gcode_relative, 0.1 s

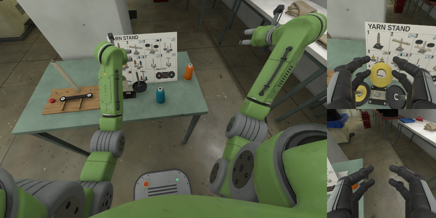R 621 -470 350, 83 -18 -53, -22 -98 0, 34, tips 19 -24 146, 18 26 146, -18 25 147, -18 -25 147. L 712 145 246, 81 7 -58, 8 -100 0, 50, tips 19 33 146, 18 -33 146, -18 -33 147, -18 33 147. Base. Camera 102 -10 662, 53 -6 -85, -12 -99 0

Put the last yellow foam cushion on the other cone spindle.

T1 G91 G1 X0.0 Y0.0 Z0.0 A0.0 B0.0 C0.0 S34.3
T2 G91 G1 X-10.3 Y-17.1 Z-0.8 A-0.1 B0.1 C-1.0 S50.0
T2 M100 (ring) 0.0 1.0 0.9
